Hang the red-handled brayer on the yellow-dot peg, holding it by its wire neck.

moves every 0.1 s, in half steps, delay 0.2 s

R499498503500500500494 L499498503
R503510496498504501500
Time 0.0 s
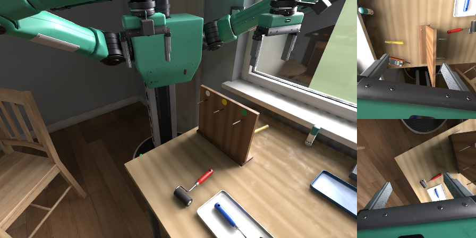C536 R480550387500600501593500536110e389509375 L572551388500600500407500464110e625510463

R506528485495512503490
R511550471490524508500
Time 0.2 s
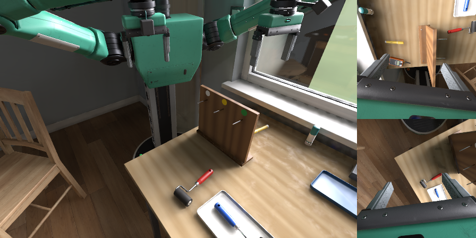C536 R480551386500600500594500535104e390509375 L572551388500600500407500464110e625510463

R516570459484538513487
R520582450478552514500e553492484
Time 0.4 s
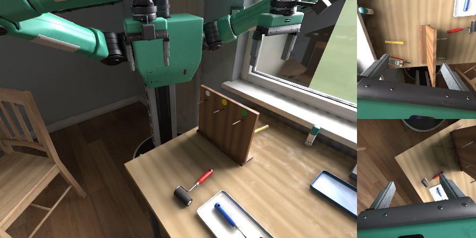C536 R482558382495600496597505524084e392510374 L571551388500600500407500464110e625510463

R520590445469562515489e564488483
R514590444464568513500e571490483
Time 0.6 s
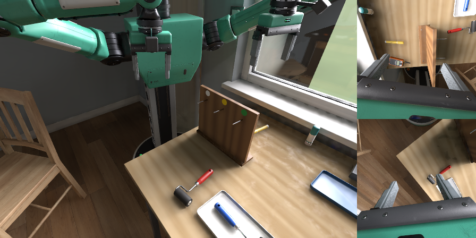C536 R483565378490599491599511510081e397509372 L572551388500600500407500464110e625510463

R509592442460568511488e576498480
R505592440458566507500e576506480
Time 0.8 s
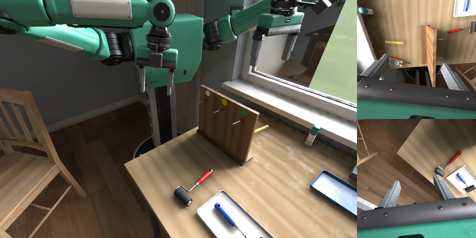C536 R485575372481597483597516484070e404508370 L572551388500600500407500464110e625510463

R503596439455564505488e581514477
R507600439457558501500e585528476
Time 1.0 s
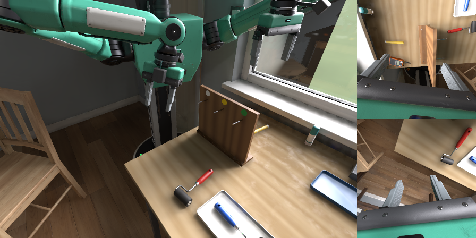C536 R486584366473593474590515459058e412508368 L572551388500600500407500464110e625510463

R512600440461546499500
R526598444472532499500
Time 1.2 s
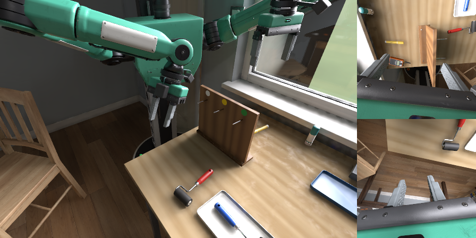C536 R486595359465588467579509439046e420510366 L572551388500600500407500464110e625510463

R541596450486514499500
R558592456
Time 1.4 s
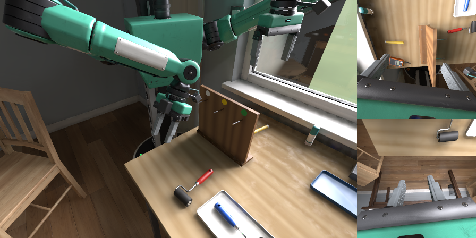C536 R490608352460583462570501428046e429516363 L572551388500600500407500464110e625510463

R568588462499500498500
R571580472
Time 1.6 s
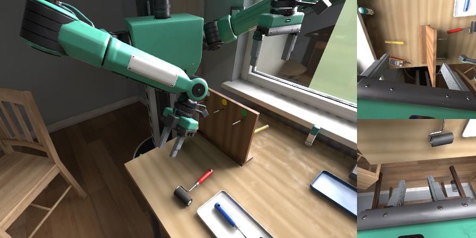C536 R494615348460583461570500428046e436523361 L572551388500600500407500464110e625510463

R562574479
R543562487e555548499
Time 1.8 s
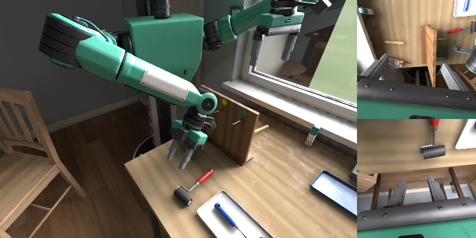C536 R502624345459583462569500428046e444530360 L572551388500600500407500464110e625510463

R524548494
R511528499
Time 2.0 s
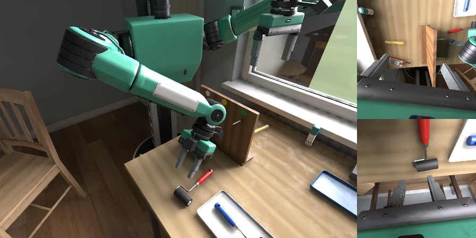C536 R507631344459583462569501428046e450535359 L572552388500600500407500464110e626510463

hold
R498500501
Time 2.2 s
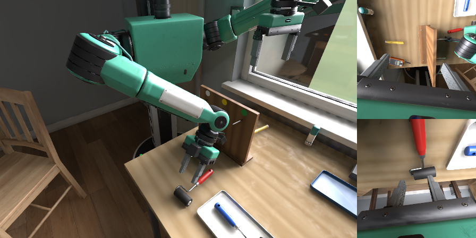C536 R508635343460583461569500428046e452537359 L572551388500600500407500464110e626510463

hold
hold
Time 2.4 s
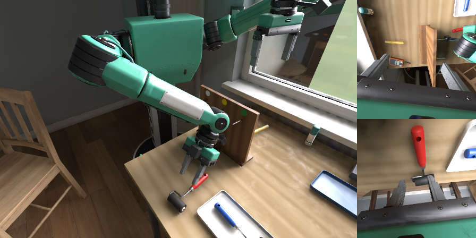C536 R508635343460583461570500428046e452537359 L572551388500600500407500464110e626510463

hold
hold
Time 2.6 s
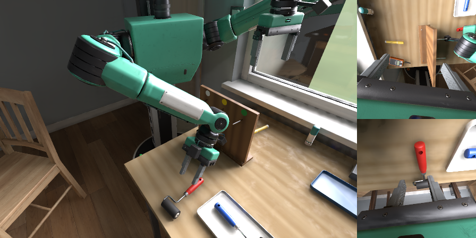C536 R508635343460583461570500428046e452537359 L572551388500600500407500464110e626510463

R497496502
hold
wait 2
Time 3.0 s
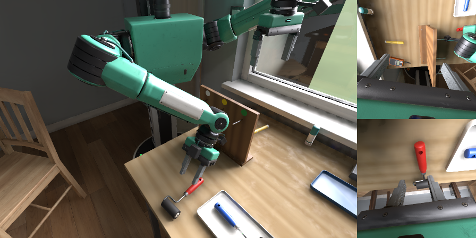C536 R508635343460583461570500428046e452537359 L572551388500600500407500464110e626510463

R492508486500500500496
R487516468500500500492
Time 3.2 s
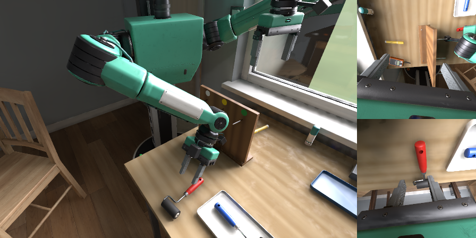C536 R508635343460583461570500428046e452537359 L572551388500600500407500464110e626510463

R480524452
R478528448499498498493
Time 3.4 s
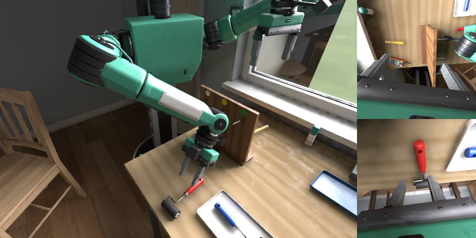C536 R506637339460583461570500428038e451538359 L572551388500600500407500464110e626510463

R478530460
R481528474500500500495e484532493
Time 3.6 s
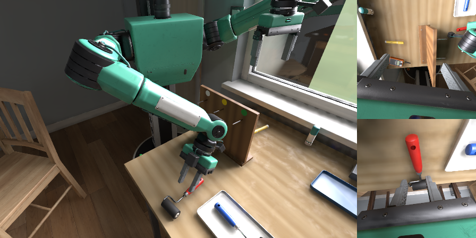C536 R504639335460583461570500429031e449540358 L572551388500600500407500464110e626510463

R485526481e490532494
R487522489e495528496
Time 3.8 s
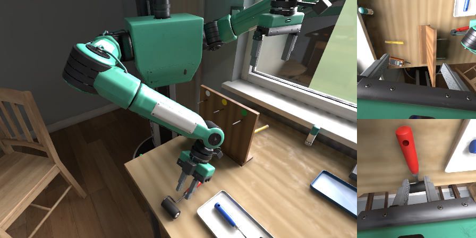C536 R503643332460583461570500429026e448543357 L572551388500600500407500464110e626510463

R493512495e499514498
hold
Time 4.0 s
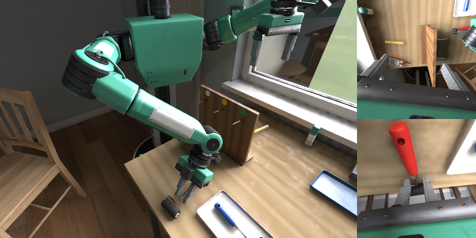C536 R501645330460583461570500428026e447546357 L572552388500600500407500464110e626510463

hold
R498498501500500500474
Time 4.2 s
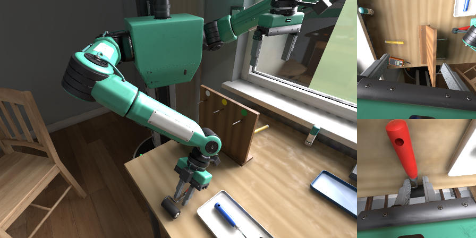C536 R501646330460583461570500429026e447546357 L572551388500600500407500464110e626510463

R498498501
hold
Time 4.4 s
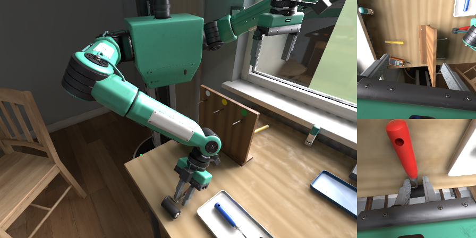C536 R501646330460583461570500429025e447546357 L572551388500600500407500464110e626510463

hold
hold
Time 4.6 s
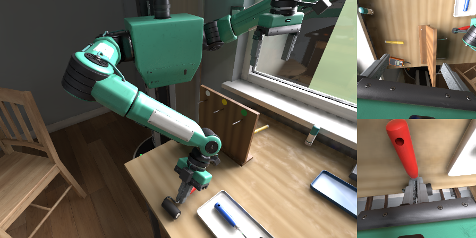C536 R501646330460583461570500429004e447546357 L572551388500600500407500464110e626510463

hold
R501478506499498498500
R504456511
